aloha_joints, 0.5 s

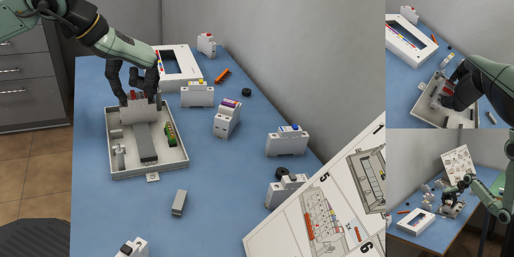R joints 69 -9 124 14 -79 -20, 288 -353 76, 2 0 -100, 68 -73 2, 24, tips 19 26 148, 20 83 150, 8 54 76, -14 52 68. Torso joints 740. Base. Camera -196 -732 451, 71 35 -61, 46 -89 3
[1.203, -0.163, 2.158, 0.243, -1.380, -0.348, 0.21, 0.019, 0.026, 0.148, 0.020, 0.083, 0.150, 0.008, 0.054, 0.076, -0.014, 0.052, 0.068, 0.740, 0.000, 0.000, 0.000]

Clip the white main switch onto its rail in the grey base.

[1.201, -0.165, 2.161, 0.237, -1.384, -0.348, 0.23, 0.019, 0.024, 0.148, 0.020, 0.086, 0.150, 0.008, 0.053, 0.076, -0.014, 0.052, 0.068, 0.739, 0.000, 0.000, 0.000]
